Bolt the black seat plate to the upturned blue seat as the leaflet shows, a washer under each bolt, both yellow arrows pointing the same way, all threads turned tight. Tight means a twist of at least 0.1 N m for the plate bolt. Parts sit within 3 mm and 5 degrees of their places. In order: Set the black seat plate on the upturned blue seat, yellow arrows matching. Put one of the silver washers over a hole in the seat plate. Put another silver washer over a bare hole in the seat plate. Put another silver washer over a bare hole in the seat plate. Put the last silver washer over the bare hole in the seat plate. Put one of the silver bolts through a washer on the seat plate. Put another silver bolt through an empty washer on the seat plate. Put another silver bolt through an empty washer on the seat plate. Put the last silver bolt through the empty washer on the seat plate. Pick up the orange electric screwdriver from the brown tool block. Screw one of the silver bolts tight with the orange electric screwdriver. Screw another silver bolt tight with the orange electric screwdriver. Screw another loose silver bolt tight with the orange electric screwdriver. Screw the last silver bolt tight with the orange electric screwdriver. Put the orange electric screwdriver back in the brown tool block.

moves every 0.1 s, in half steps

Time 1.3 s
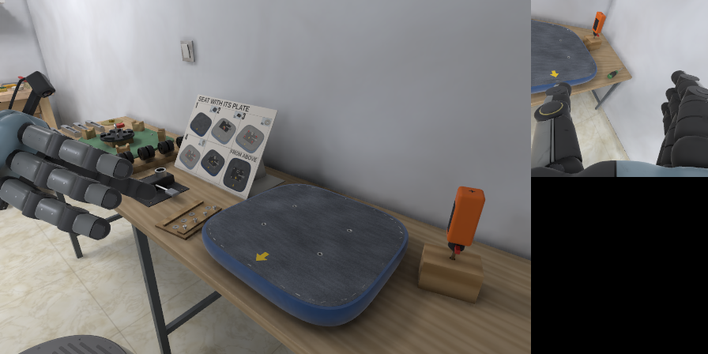C525 R456546337593538497515457411152t500408676i530590678m500590678r470590678e429412316

hold
R499504511501496503500t500503500i500497500m500497500r500497500e514500516
R500512527503490508500t500507500i500493500m500493500r500493500e538498545
R503520548505480516500t500510500i500490500m500490500r500490500e548488566
R505528567506474523500t500511500i500489500m500489500r500489500
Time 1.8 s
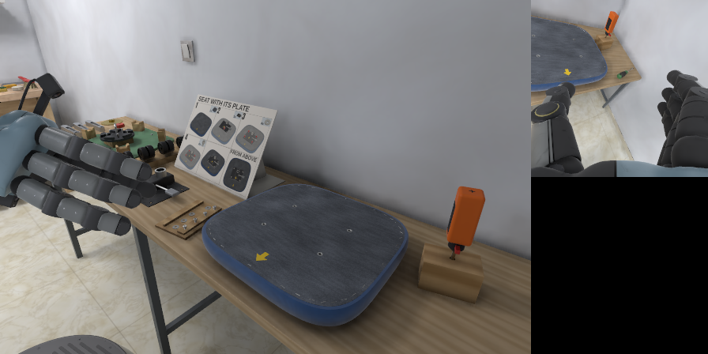C525 R457549344589544507527461412143t500416677i530582679m500582679r470582679e435411323

R504530582507470530500t500509499i500489499m500489499r500489499
R502530595508466538500t500508499i500489499m500489499r500489499
R503528606507466539500t500506500i500490500m500490500r500490500
R502524610507470541500t500506500i500490500m500490500r500490500e518440585
R497522610506474538500t500507500i500489500m500489500r500489500e515446579
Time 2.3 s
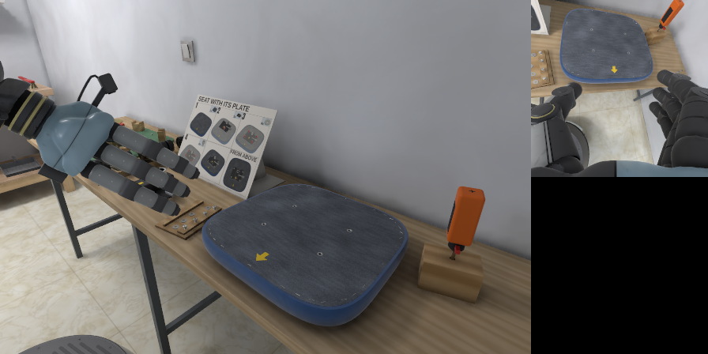C525 R457557370566568532559480421116t500426676i530565678m500565678r470565678e443400343

R493518610503478535500t500508500i500488500m500488500r500488500e518456585
R489518613501482534500t500509499i500488500m500488500r500488500e520466590
R488518615499484533500t500509499i500488500m500488500r500488500e519470592
R485518613498486530500t500509500i500490500m500490500r500490500e519478592
R479518610497488528500t500510500i500495500m500495500r500495500e518486594
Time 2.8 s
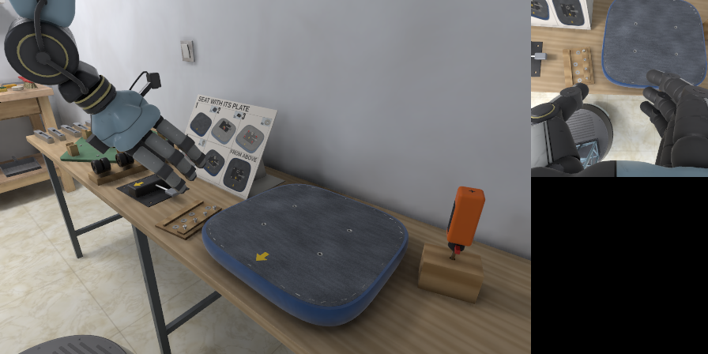C525 R453562399540582541572499431088t500438676i530549678m500549678r470549678e448392365

R475516610497490525500t500510500i500497500m500497500r500497500e517490597
R472516611496492522500t500511500i500498500m500498500r500498500
R468516611495494520500t500499500i500499500m500499500r500499500
R464520609494496517500t500507500i500494500m500494500r500494500
R462520608494498513500t500501500i500499500m500499500r500499500
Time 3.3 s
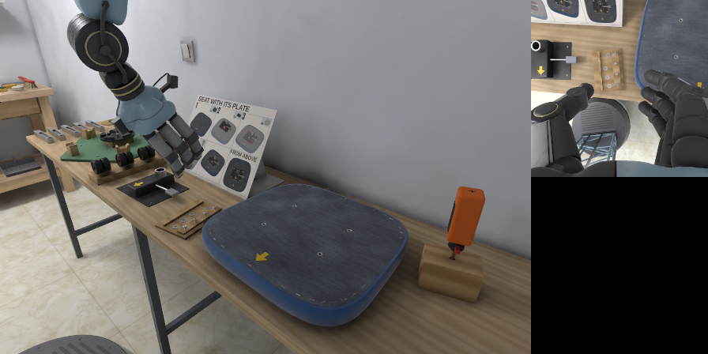C525 R445567427522589539575510435076t500446676i530545678m500545678r470545678e452392391

R460520608495498511500t500505500
R456520608495498506500t500504500i500499500m500499500r500499500
R451522603496498505500i500501500m500501500r500501500e492520639
R446524601494500504500t500502500i500501500m500501500r500501500e483524643
R441524598495500502500e476524640
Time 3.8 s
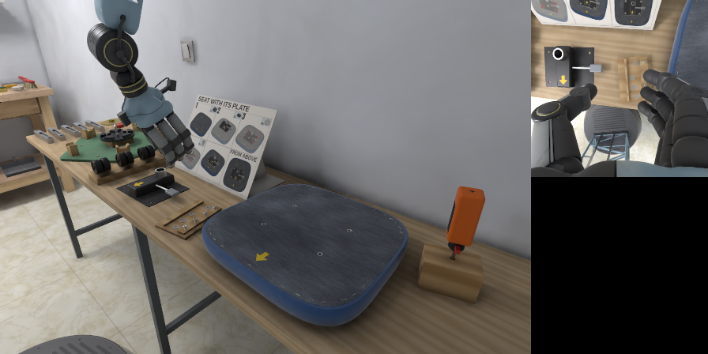C525 R434573454517592535575511435071t500451676i530546678m500546678r470546678e451397424

R431526591493500501500
R424528583493500501500
R416530575492500498500
R410534565493500496500
R405540549493502496500
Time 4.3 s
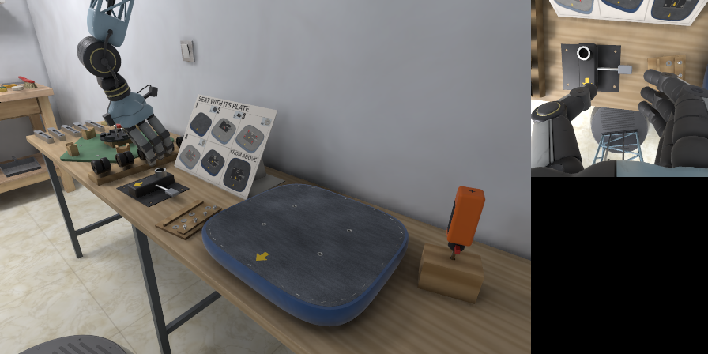C525 R413581473518594529575506434072t500451676i530546678m500546678r470546678e441406459

R401546534493502496500
R413554535491500496500e434570617
R433562550491498496500e426566609
R458564562495496497500e436558584
R475560559496496498500e457550557
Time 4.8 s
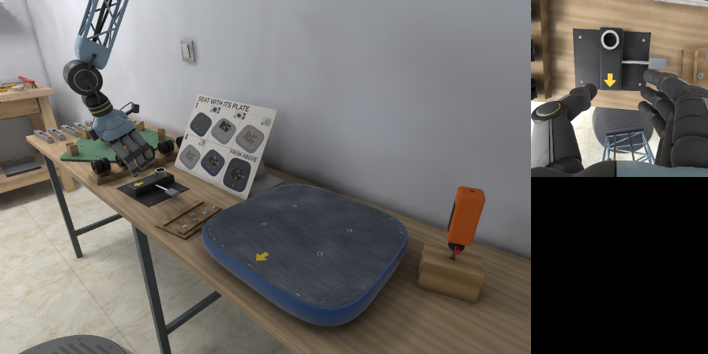C525 R396594483520595524575500434072t500451676i530546678m500546678r470546678e425423486

R490548547e474538534
R495536533500498500500e486530520
R497522519e496518509
Re499510502
R502502501
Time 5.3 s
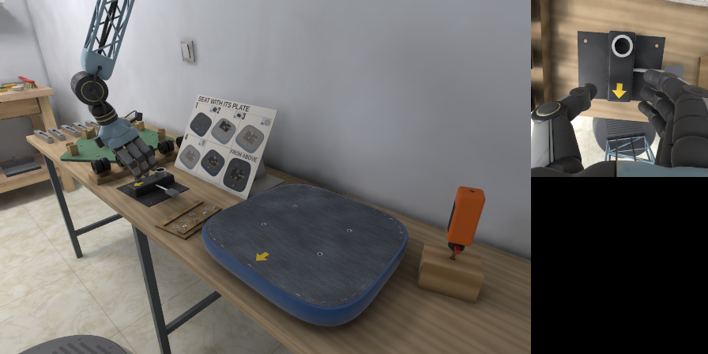C525 R395602491520595523576499435072t500451676i530546678m500546678r470546678e421430492

hold
hold
R502502501
R504506502
R504510502
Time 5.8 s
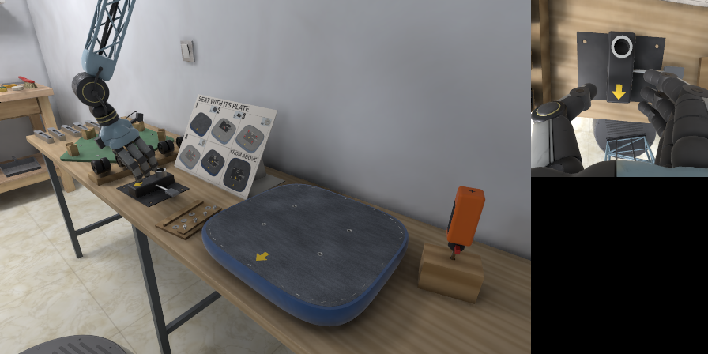C525 R395603491520595524576500435072t500451676i530546678m500546678r470546678e421430491

R503510504499502502500
R503510504
R504510502
R504512502
R503512504
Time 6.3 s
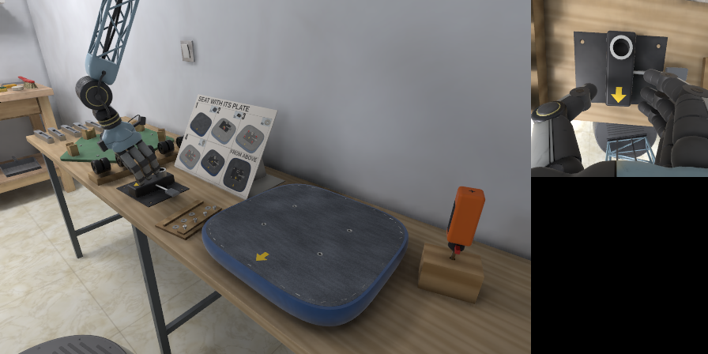C525 R396606492520595523576500435072t500451676i530546678m500546678r470546678e422433491

R503512504
R501512503
R504510502
R504510502
R503512504
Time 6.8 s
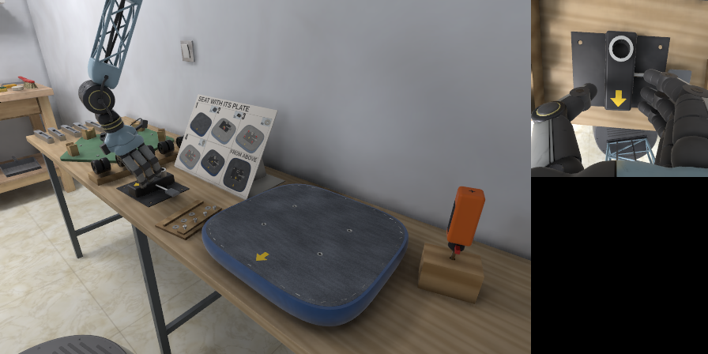C525 R397609493520595523576500435072t500451676i530546678m500546678r470546678e422435491

R501512503
R503512504
R504510502
R504510502
R501510503
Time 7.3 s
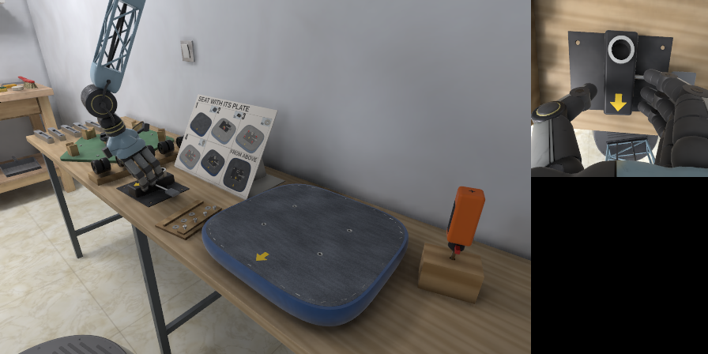C525 R397612494520595523576500435072t500451676i530546678m500546678r470546678e422438492

R501512503
R503512504
R503512504
R503512504
R501512503
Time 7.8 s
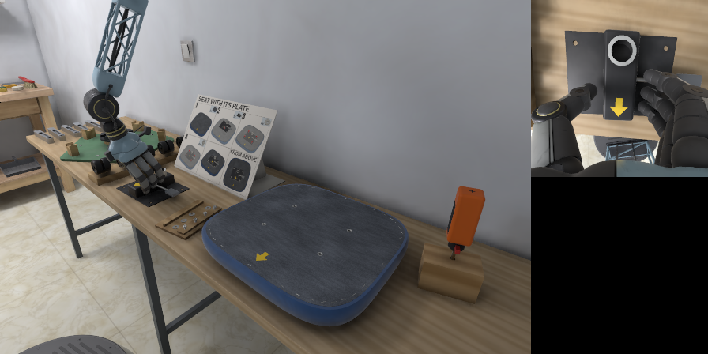C525 R398615494520595523576500435072t500451676i530546678m500546678r470546678e422441492

R504510502e499508502
R504510502e499508502
R501510503e500512500
R501512503e500514500
R502510501e499508502
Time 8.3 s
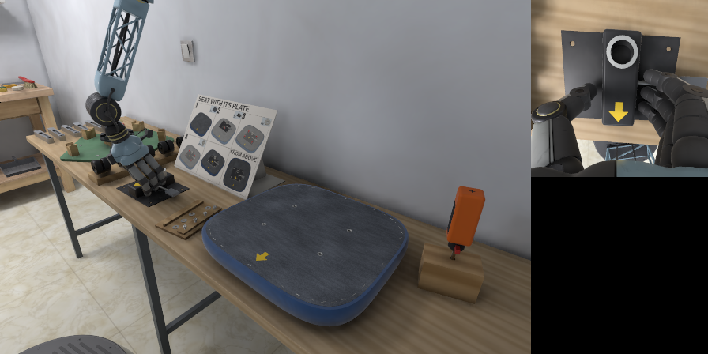C525 R399618495520595523576500435072t500451676i530546678m500546678r470545677e422444492

Re500506500
hold
Rr500502501
Rr500501501
Rt500504500i500496500m500496500r500497501
Rt500507500i500493500m500493500r500493501
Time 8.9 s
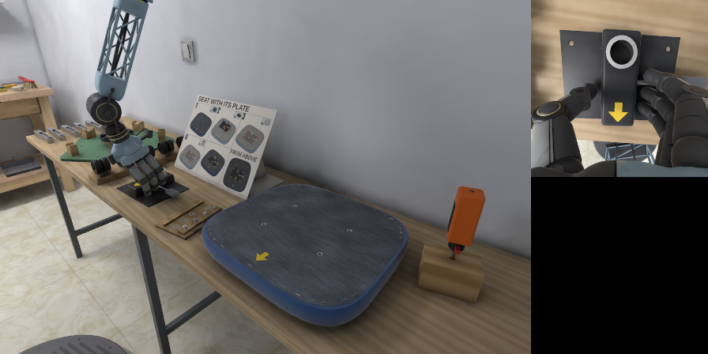C525 R399618495520595522576499435069t500452676i530545678m500545678r470545677e421443493

Rt500510500i500490500m500490500r500490501
R499504502t500512500i500488500m500488500r500488501
Rt500512500i500490500m500490500r500488500
Rt500500499i500495500m500495500r500489500
Rt500507498i500497499m500497499r500498499
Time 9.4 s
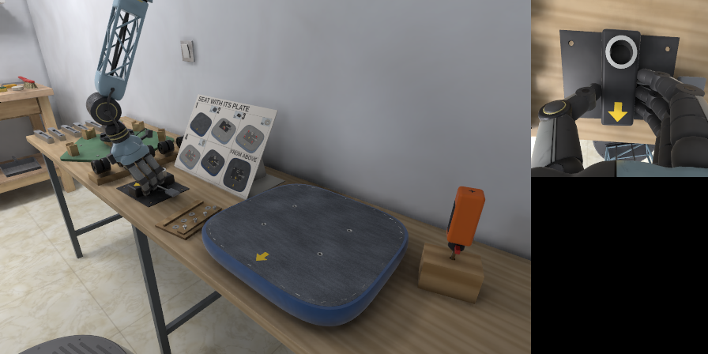C525 R399618495520595522576499435053t500459676i530535679m500535679r470536678e421443493

Rt500519495i500490498m500490498r500496499
Rt500531490i500485496m500485496r500491498
Rt500532490i500483496m500484496r500488498
Rt500532489i500482495m500482495r500487497
hold
R500498500
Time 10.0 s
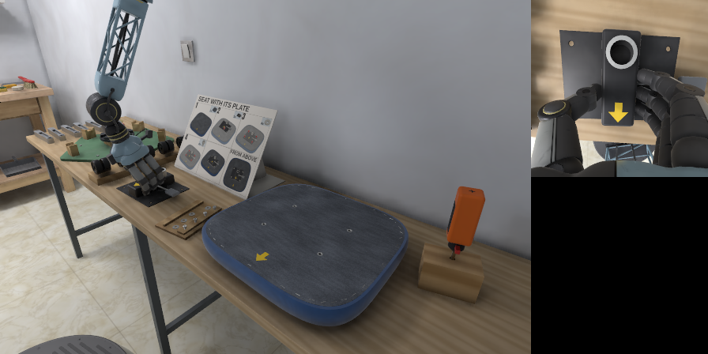C525 R399618495520595522576499435050t500462676i530535678m500535678r470535677e421443493

R499490502r500488498
R499476502
R500458500
R505440498e503440490
R511420496503500499500e503418486
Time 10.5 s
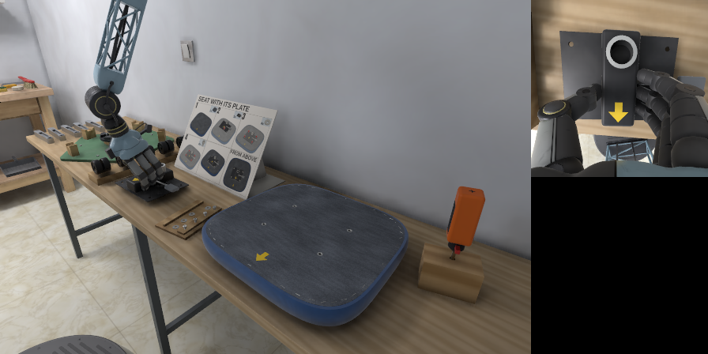C525 R399612495520595523576500435050t500462676i530535678m500535678r470535677e422437492

R521416495e503414479
R529424492e509418473
R531442491e509436473
R526454493e506448478
R516470495
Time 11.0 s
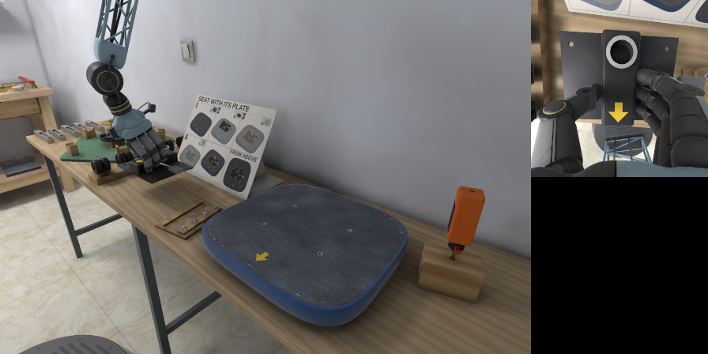C525 R405596494520595523576500435050t500462676i530535678m500535678r470535677e424419486

R506484496
hold
R500494500
hold
B500500497
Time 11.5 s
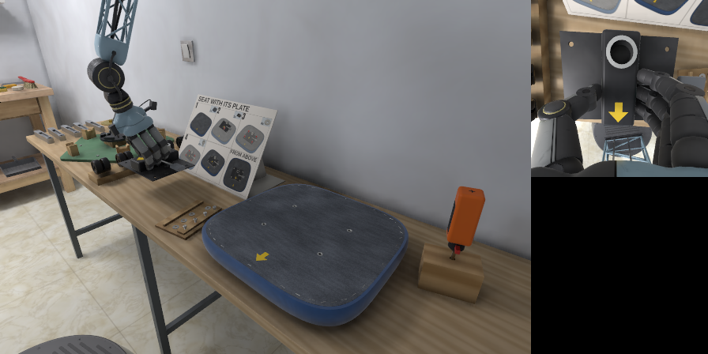C525 R406594493520595523576500435050t500462676i530535678m500535678r470535677e424418485

B501500489
B503500477
B504500465
R503494497 B505500454
B506500445
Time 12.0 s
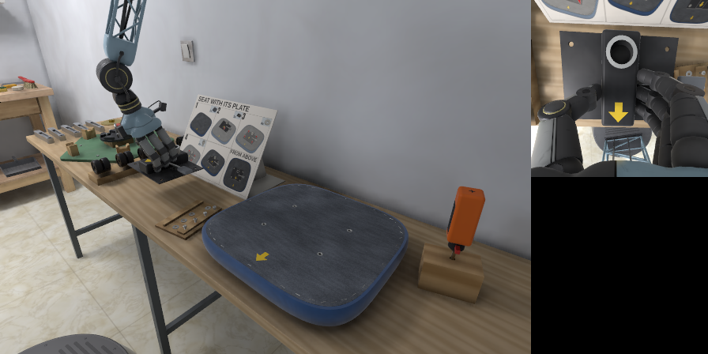C525 R416594487522595521570500428050t500462676i530535678m500535678r470535677e433418478

B507500437
B508500431
B508499425
R500494498 B508499422
B508499421
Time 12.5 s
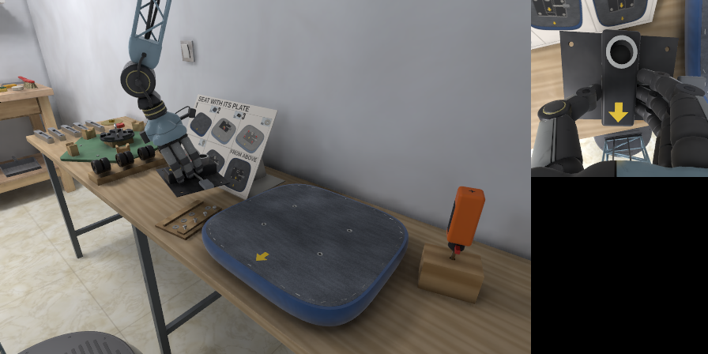C525 R442594467526595515550500413050t500462676i530535678m500535678r470535677e456418453

R498494498502500498500 B509499422
B509499424
B508499428
B507499435
B506500442
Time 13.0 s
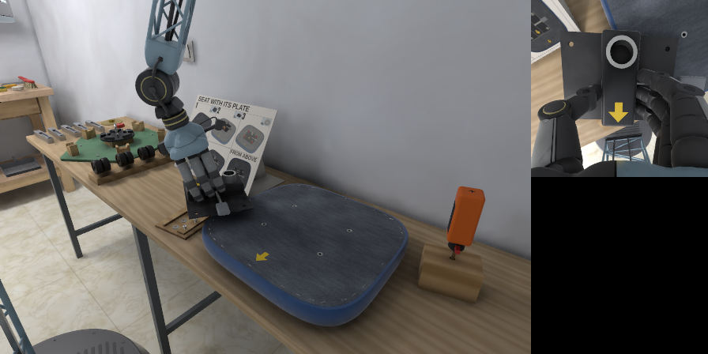C525 R462594439529595508525501403050t500462676i530535678m500535678r470535677e473418422

B505500451
R498494502 B504500461
B503500472
B502500484
R497494503
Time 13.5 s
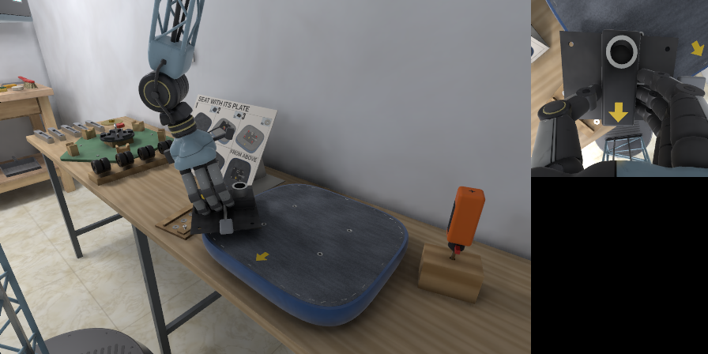C525 R469595424530595505513501401050t500462676i530535678m500535678r470535677e477418405

hold
hold
hold
R499492498499500498500
hold
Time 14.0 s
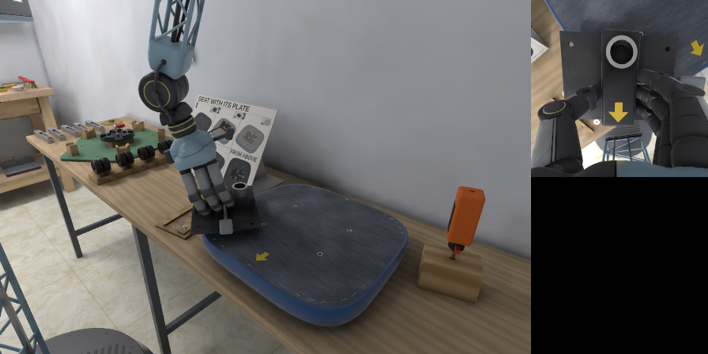C525 R469595424530595504513501401050t500462676i530535678m500535678r470535677e477418406

hold
R498494501
hold
hold
R513494496499494498500t500531490i500481495m500481495
R530494489499488498500
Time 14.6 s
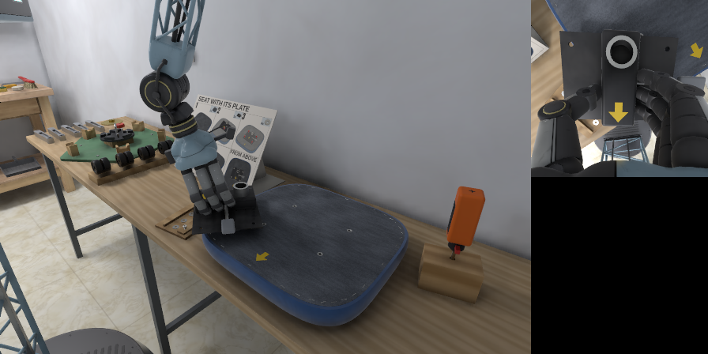C525 R471595424531595505516500401050t500462676i530535678m500535678r470535677e477418406

R553494483499482498500
R567494479499476498500
R587492478499470498500
R598494473499464498500
R606494470499462498500
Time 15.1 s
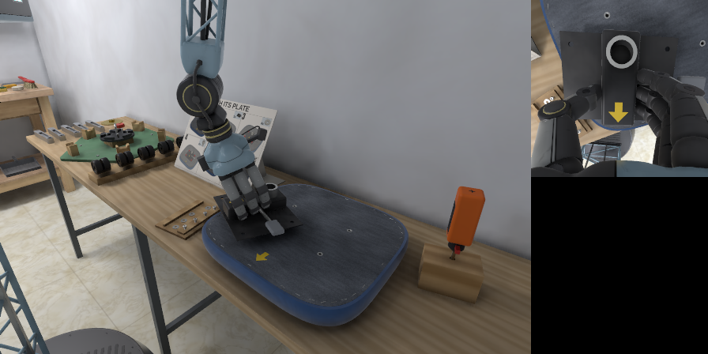C525 R491595418528595512540499408050t500462676i530535678m500535678r470535677e477414398

R605494469499462498500
R604492471499464496500
R598492473499466496500
R585494476501470498500
R567494481501476498500
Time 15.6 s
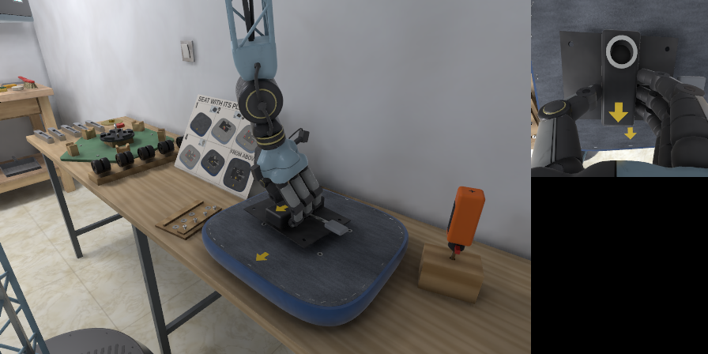C525 R516595412524595519565499424050t500462676i530535678m500535678r470535677e477417382

R546494487501484498500
R531492493501488498500
R513492496
hold
Rr500489499
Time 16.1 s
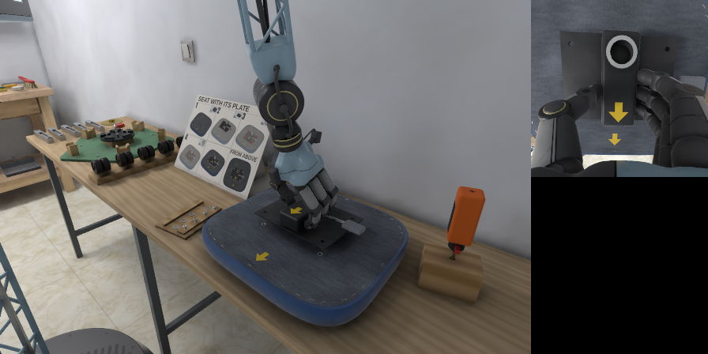C525 R521595410523595521571499429050t500462676i530535678m500535678r470535677e476419375

R498494501
hold
R498502499
R496512501501500498500
R494526502
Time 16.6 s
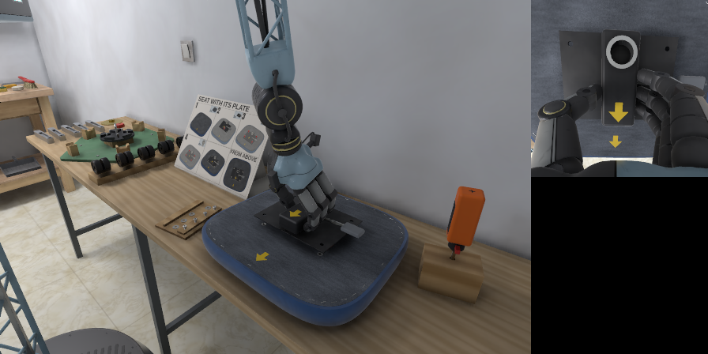C525 R521598410523595521571499429050t500462676i530535678m500535678r470535678e477421375

R496532501501502496500
R496526501
R498512501501500498500
R500498500
hold
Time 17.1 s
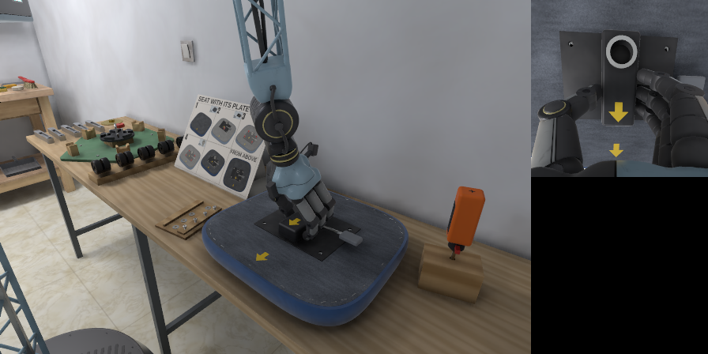C525 R521603411524595521570497429050t500462676i530535678m500535678r470535678e478426377

hold
R497494497
R497492497
R497492497
R498492499
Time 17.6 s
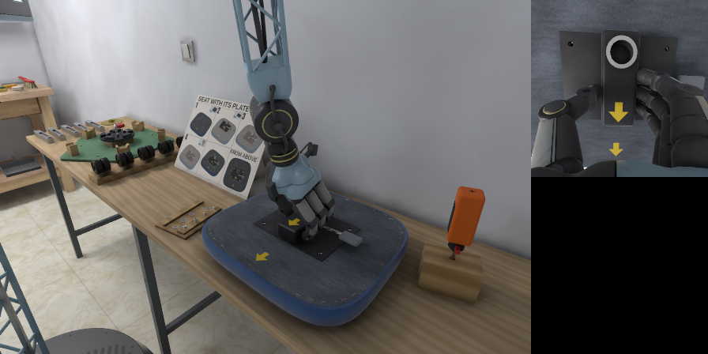C525 R521603410524595521570498429050t500462676i530535678m500535678r470535678e478426376

R498496499
R498498501
hold
hold
R500502500502500501500t500516496i500490497m500490497r500494499
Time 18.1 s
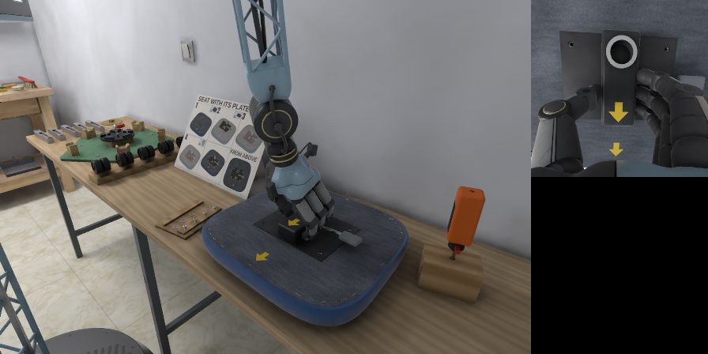C525 R521603410524595520570497429050t500462676i530535678m500535678r470535678e478426377

R500502500t500499500i500499500m500499500r500499500
Ri500501500m500501500r500501500
hold
Rt500501500i500501500m500501500r500502500
Rt500500499i500501500m500501500r500502500
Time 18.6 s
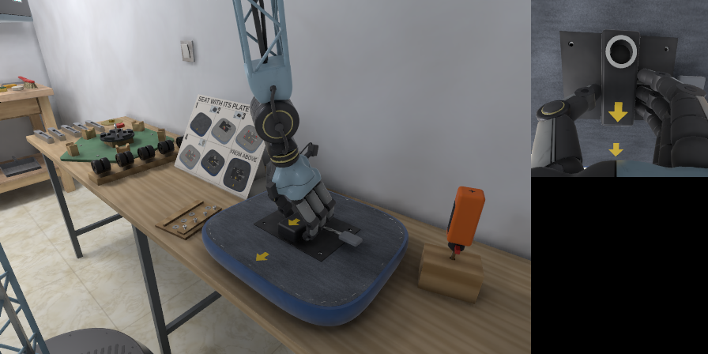C525 R521603410524595521570498429054t500459676i530537678m500537678r470536678e478427376

Rt500496500i500506500m500506500r500506501
Rt500494500i500508500m500508500r500508501
R498502501500500500500i500505500m500505500r500509501
Rt500498500r500508501
R501498502r500507501
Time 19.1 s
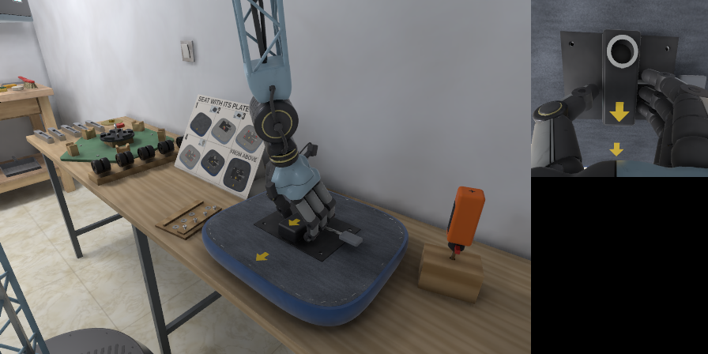C525 R520603411524595521570498429065t500455676i530543678m500543678r470542678e478426376

R500488500
R499474498r500503500
R497458497r500498500
R495444495r500496499
R490438494
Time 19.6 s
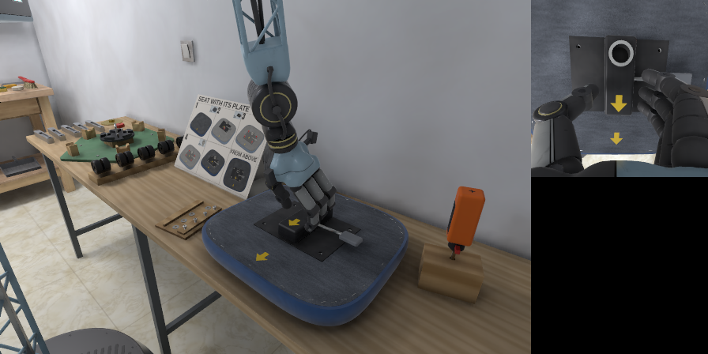C525 R520593410524595521570498429065t500455676i530543678m500543678r470544678e476419375

R492438492
R492450492r500499500
R492468494
R497486497
R500496500
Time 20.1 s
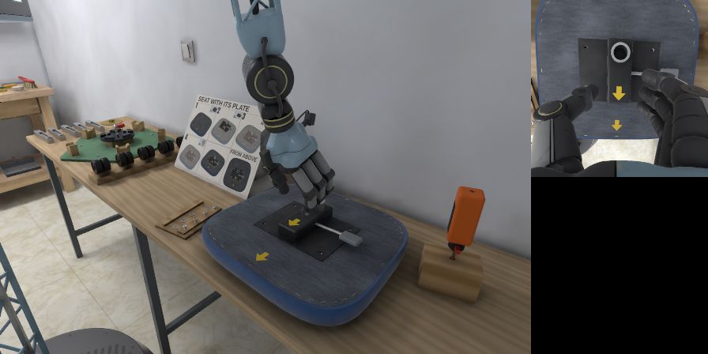C525 R518584408524595521570498429065t500455676i530543678m500543678r470543678e473409373

hold
hold
Rt500498501i500504501m500502500r500504501
Rt500486504i500519501m500514503r500521502
Rt500469504i500554495m500531503r500547499
Rt500459500i500561490m500541500r500566486
